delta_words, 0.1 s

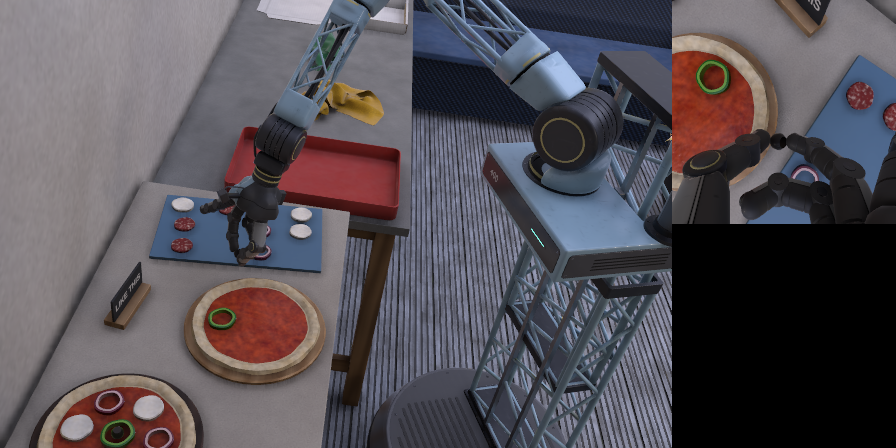R -91 1071 1228, -27 95 -17, -52 1 85, 19, tips 0 -29 177, 30 128 154, 0 13 175, -30 -25 119. Camera 1162, 7 62 78, 99 -12 0

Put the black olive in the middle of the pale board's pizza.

R right 6 up 2 near 26 tipaway 4 cw 4 tipright 7 close 3t500501500i500501499m500497499r500500500
